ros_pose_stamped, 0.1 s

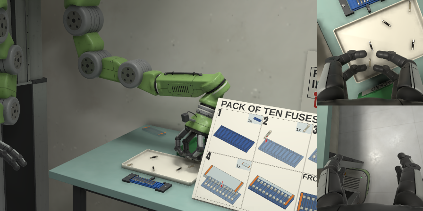R 321 -319 56, 53 20 -82, 15 -98 -13, 126, tips 18 -74 147, 18 74 147, -18 74 147, -18 -74 147. L 586 196 38, -10 -38 -92, -97 24 0, 18, tips 18 20 131, 18 -15 130, -18 -15 130, -18 15 130. Base. Camera 1387 -953 590, -61 75 -26, 77 64 4
right_pose: {position: {x: 0.3210, y: -0.3192, z: 0.0565}, orientation: {x: -0.953, y: -0.055, z: -0.284, w: 0.086}}
right_gripper: {position: 0.1261}
right_thumb: {thumb_x: 0.0184, thumb_y: -0.0738, thumb_z: 0.1467}
right_index: {index_x: 0.0184, index_y: 0.0737, index_z: 0.1467}
right_middle: {middle_x: -0.0184, middle_y: 0.0737, middle_z: 0.1467}
right_ring: {ring_x: -0.0184, ring_y: -0.0736, ring_z: 0.1467}
left_pose: {position: {x: 0.5858, y: 0.1958, z: 0.0378}, orientation: {x: 0.605, y: -0.770, z: 0.123, w: 0.160}}
left_gripper: {position: 0.0183}
left_thumb: {thumb_x: 0.0184, thumb_y: 0.0195, thumb_z: 0.1306}
left_index: {index_x: 0.0184, index_y: -0.0147, index_z: 0.1304}
left_middle: {middle_x: -0.0184, middle_y: -0.0148, middle_z: 0.1303}
left_ring: {ring_x: -0.0184, ring_y: 0.0148, ring_z: 0.1304}
base: {forward: 0.0000, left: 0.0000, turn_left: 0.000}

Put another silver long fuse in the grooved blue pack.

right_pose: {position: {x: 0.3208, y: -0.3193, z: 0.0565}, orientation: {x: -0.953, y: -0.055, z: -0.285, w: 0.086}}
left_pose: {position: {x: 0.5855, y: 0.1959, z: 0.0374}, orientation: {x: 0.606, y: -0.770, z: 0.122, w: 0.156}}
left_gripper: {position: 0.0137}
left_thumb: {thumb_x: 0.0184, thumb_y: 0.0170, thumb_z: 0.1300}
left_index: {index_x: 0.0184, index_y: -0.0135, index_z: 0.1303}
left_middle: {middle_x: -0.0184, middle_y: -0.0136, middle_z: 0.1302}
left_ring: {ring_x: -0.0184, ring_y: 0.0135, ring_z: 0.1303}
base: {forward: 0.0002, left: 0.0000, turn_left: 0.000}
